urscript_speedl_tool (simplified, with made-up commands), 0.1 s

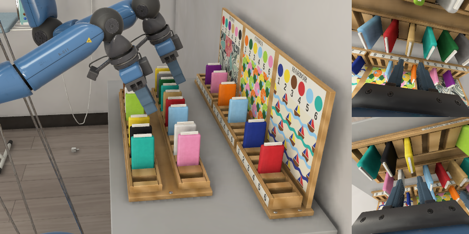R -54 425 931, 42 90 7, -16 0 99, 33. L 19 417 1118, 41 91 7, -16 0 99, 33. Base. Camera 1412, 1 44 90, 100 -3 0

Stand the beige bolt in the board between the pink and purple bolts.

right: speedl(in_tool([0.050, 0.008, -0.017, 0.00, 0.00, 0.00]), a=5)
right: rq_move(167)
left: speedl(in_tool([0.041, -0.026, 0.013, 0.00, 0.00, 0.00]), a=5)
left: rq_move(167)
set_base([0.000, 0.000, 0.00])
